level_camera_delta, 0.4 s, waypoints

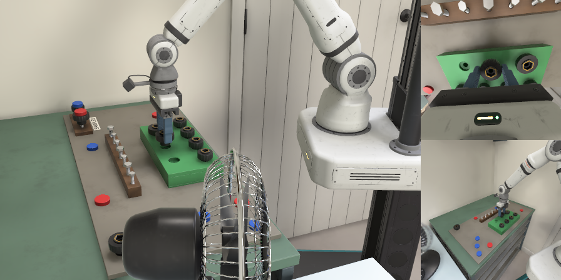R -116 566 1165, -1 100 -1, -36 1 93, 49. Camera 658, 0 45 89, 100 -1 0

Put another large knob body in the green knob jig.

R500503504500500500488
